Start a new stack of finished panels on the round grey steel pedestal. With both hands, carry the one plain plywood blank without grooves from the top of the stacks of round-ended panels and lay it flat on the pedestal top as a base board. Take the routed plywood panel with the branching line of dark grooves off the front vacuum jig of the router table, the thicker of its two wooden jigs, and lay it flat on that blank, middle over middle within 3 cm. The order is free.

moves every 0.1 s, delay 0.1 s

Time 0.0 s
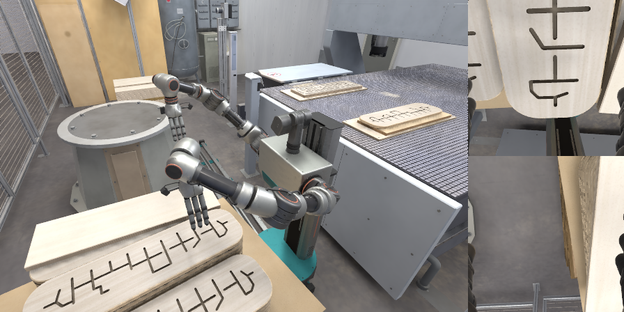C533 R427637520500600500543500410126t500425645i523574647m500574647r477574647e470618579 L463657404500600500457500590126t500576645i523426647m500426647r477426647e534635383

hold
R500498500 L500498500
R500493500e500493500 L500493500e500493500
R500487500e500486501 L500487500e500486499
R500481500e500481501 L501481500e500481499
R500476500e500479499 L501476500e500478501
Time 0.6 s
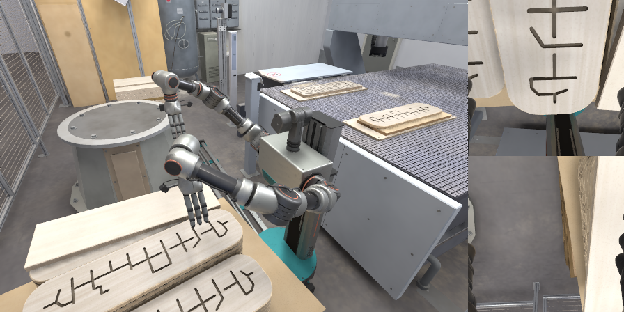C533 R427633520500600500543500410126t500425645i523574647m500574647r477574647e470615579 L463652404500600500457500590126t500576645i523426647m500426647r477426647e534632384

R500473500e501477497 L500473500e499476503
R500477500e501478499 L499477500e500478502
R500480500e500479500 L500480500e500479500
R500479500e500479500 L500479500e500479500
R500478500e500479500 L500479500e500479500
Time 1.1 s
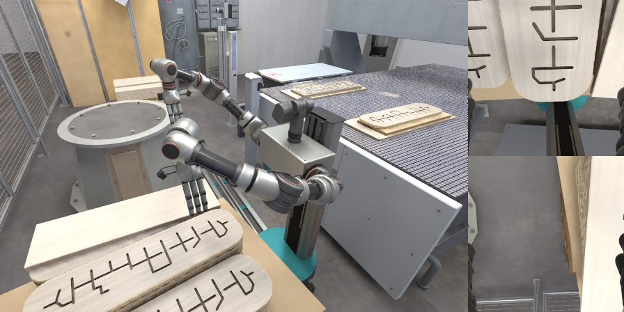C533 R427620520500600500543500410126t500425645i523574647m500574647r477574647e471603578 L463639404500600500457500590126t500576645i523426647m500426647r477426647e534620384

R500479500e500479500 L500480500e500479500
R500481500e500480501 L500480500e500480500
R500480500e500480500 L500480500e500480500
R500480500e500480500 L500480500e500480500
R500480500e500480500 L500480500e500480500
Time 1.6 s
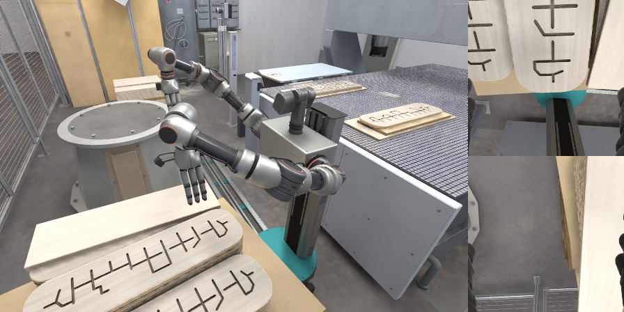C533 R427608520500600500543500410126t500425645i523574647m500574647r477574647e471591578 L463628404500600500457500590126t500576645i523426647m500426647r477426647e534608384

R500481500e500480501 L500481500e500481500
R500483500e500481502 L500484500e500482498
R500488500e499484504 L500488500e501485497
Re499492503 L500494500e501492498
R500499500
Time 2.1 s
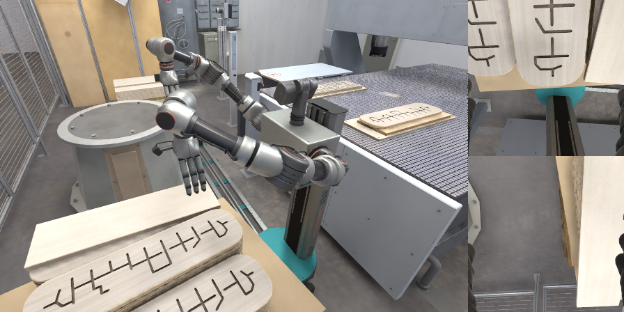C533 R427600520500600500543500410126t500425645i523574647m500574647r477574647e470581579 L463619404500600500457500590126t500576645i523426647m500426647r477426647e534598384

hold
hold
hold
hold
Li500497499r500497499
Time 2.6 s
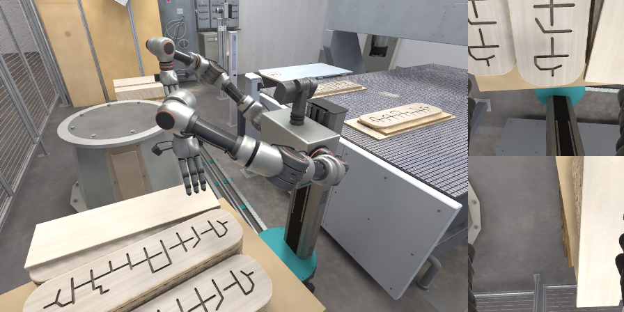C533 R427600520500600500543500410126t500425645i523574647m500574647r477574647e470580579 L463619404500600500457500590126t500576645i523426647m500426647r477426647e534598383

Li500488494r500488494
Li500482490r500482490
Li500481489r500481489
Li500486491r500486491
Li500489492r500489492
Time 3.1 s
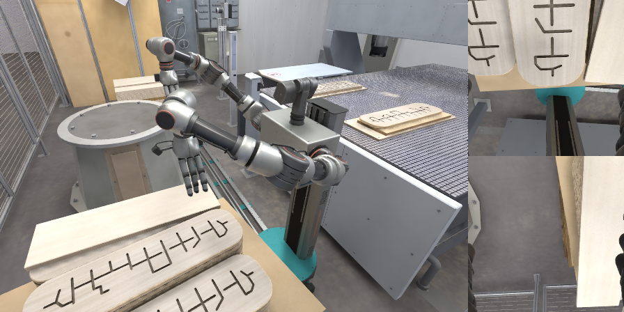C533 R427600520500600500543500410126t500425645i523574647m500574647r477574647e470580579 L463619404500600500457500590126t500576645i523406636m500426647r477406636e534598383

Li500493494r500493494
hold
Li500498498r500498498
Ri500504499r500504499
Ri500512494r500512494
Ri500518490r500518490
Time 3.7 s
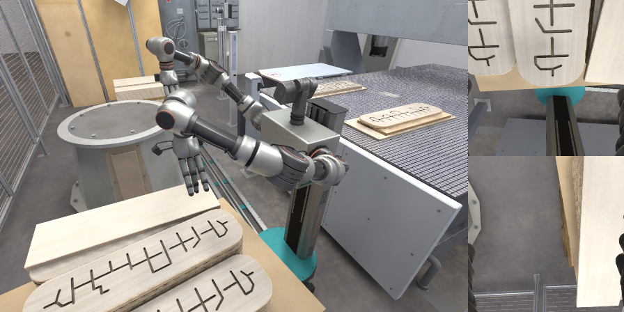C533 R427600520500600500543500410126t500425645i523575646m500574647r477575646e470580579 L463619404500600500457500590126t500576645i523398629m500426647r477398629e534598383

Ri500517490r500517490
Ri500513491r500513491
Ri500511492r500511492
Ri500508493r500508493
Ri500506495r500506495
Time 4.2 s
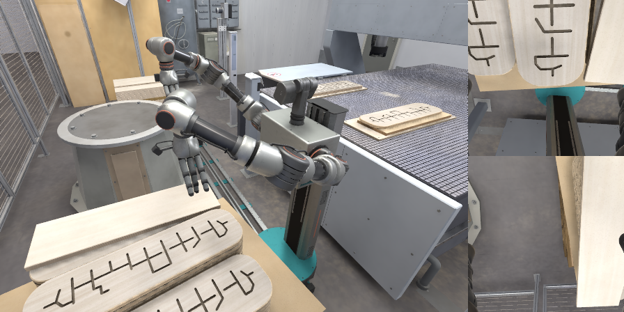C533 R427600520500600500543500410126t500424645i523597634m500574647r477597634e470580579 L463619404500600500457500590126t500576645i523398629m500426647r477398629e534598383

R500501500i500503498r500503498
R501507497500495500500 L500505502500495500500
R502515493500489500500 L500511505500489500500e504498497
R502521489500485500500 L500515507500485500500e506495497
R502523488500483500500 L500516508500484500500e506495497
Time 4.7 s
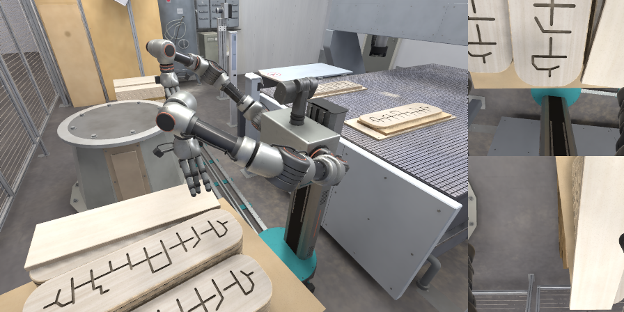C533 R428603518500600500550500413126t500424645i523603629m500574647r477603629e469582580 L463621405500600500450500587126t500576645i523398629m500426647r477398629e535598383

R503524488500483500500 L500517508500483500500e506496497
R503525488500483500500 L501517508500482500500e506496498
R503525488499482500500 L501517508501482500500e504499498
R503525488499482499500 L501517508501483500500
R503524488500483499500 L500517508500483500500
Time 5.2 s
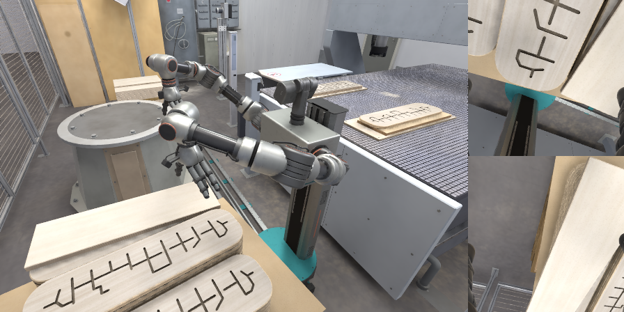C533 R429617511500600500575500434126t500424645i523603629m500574647r477603629e465587581 L463631410500600500424500565126t500576645i523398629m500426647r477398629e538596382

R502524488500483500500 L500517508500483500500
R503525488500483500500 L500517508501483500500
R503525488500483500500 L501517508501483500500
R503524488499482500500 L501517509500483500500
R503524488499482500500 L500517508500482500500
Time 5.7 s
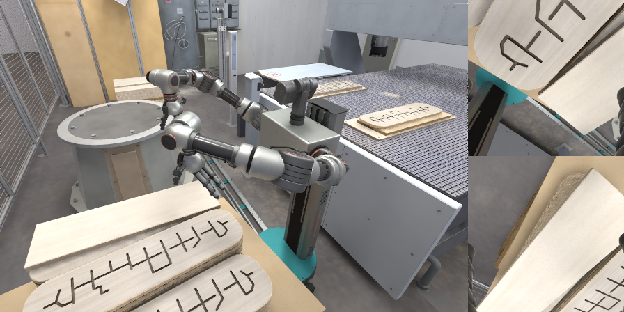C533 R431630505500600501593500463126t500424645i523603629m500574647r477603629e461593579 L464640414500600500407500537126t500576645i523398629m500426647r477398629e538598380

R502525489500483500500 L500517508500482500500
R503525488500483500500 L501517508500483500500
R503524487500483500500 L500517508500483500500
R503524488500483500500e495507494 L501517508500483500500
R503525489499482500500 L501517508500483500500
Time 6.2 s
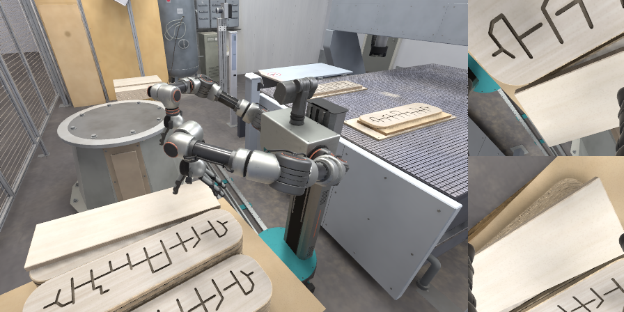C533 R432644498500600501600500496126t500424645i523603629m500574647r477603629e457599576 L464650419500600500400500504126t500576645i523398629m500426647r477398629e536600380

R503524489499482500500 L500517509500483500500
R503524488500483500500 L500517509500483500500
R503525488500483500500 L500517508501483500500
R503523488500484500500 L501516507501484500500
R502520490500486500500 L501514507500486500500
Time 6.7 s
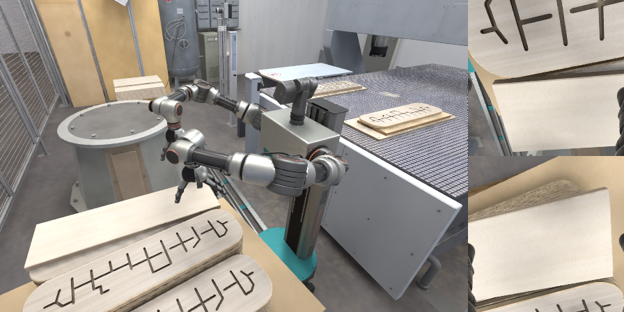C533 R434658492500600500596500529126t500424645i523603629m500574647r477603629e454605572 L464660423500600500404500471126t500576645i523398629m500426647r477398629e535602380

R501513494499491500500 L500509504500491500500
hold
hold
R500499500500500500500 L501499500
hold
